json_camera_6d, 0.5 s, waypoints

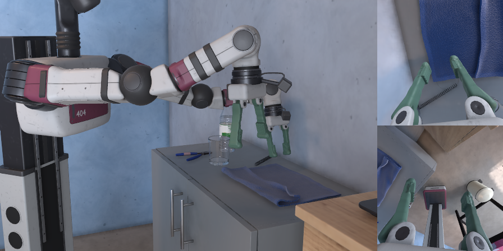R 135 27 938, 7 99 15, -65 16 -75, 100. L 305 87 1421, 14 99 -3, -86 11 -50, 44. Camera 457, 0 -98 -21
{"right": {"position": [0.135, 0.027, 0.938], "rotation": [0.760, 0.044, -0.648, -0.646, 0.161, -0.746], "gripper": 0.100}, "left": {"position": [0.305, 0.087, 1.421], "rotation": [0.487, -0.097, -0.868, -0.862, 0.109, -0.496], "gripper": 0.044}}

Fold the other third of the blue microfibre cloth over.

{"right": {"position": [0.135, 0.027, 0.937], "rotation": [0.760, 0.043, -0.648, -0.646, 0.160, -0.746], "gripper": 0.100}, "left": {"position": [0.309, 0.083, 1.488], "rotation": [0.504, -0.183, -0.844, -0.840, 0.122, -0.528], "gripper": 0.044}}
